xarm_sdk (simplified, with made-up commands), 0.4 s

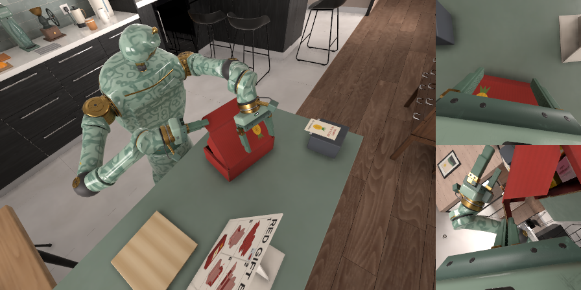R 567 -6 202, 36 93 -9, -35 4 -93, 2. L 739 86 155, 38 -4 -92, -12 -99 -1, 100. Base. Camera 1008 -285 674, -53 38 -76, 69 71 -12
right.set_servo_cartesian([566.6, -6.3, 202.1, -95.7, 20.2, -22.9])
right.set_gripper_position(16)
left.set_servo_cartesian([739.1, 85.6, 155.4, -179.7, -22.5, -6.9])
left.set_gripper_position(774)
base.move(0.0, 0.0, 0.0)

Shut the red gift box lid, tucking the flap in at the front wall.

right.set_servo_cartesian([566.4, -6.7, 202.4, -95.4, 19.8, -22.8])
right.set_gripper_position(26)
left.set_servo_cartesian([731.4, 50.6, 92.4, -179.8, -20.3, -6.4])
base.move(-0.1, 0.0, 0.0)
